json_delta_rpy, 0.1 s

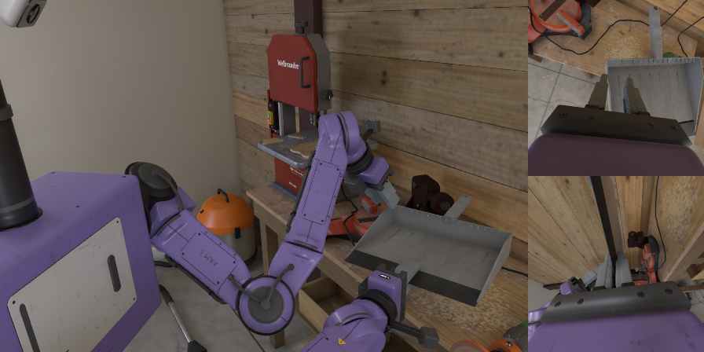R 535 360 235, 39 92 1, 0 1 -100, 8. L 478 513 308, 40 43 -81, 80 -59 8, 30. Camera 518 -371 714, -31 88 -37, 95 30 -7

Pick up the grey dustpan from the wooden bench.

{"right": {"position": {"x": -1.1, "y": 0.5, "z": 0.8}, "rotation": {"roll": 0.0, "pitch": 0.1, "yaw": 0.8}, "grip": 0.00}, "left": {"position": {"x": 0.4, "y": 2.0, "z": 0.7}, "rotation": {"roll": 0.4, "pitch": -1.1, "yaw": -3.1}}}
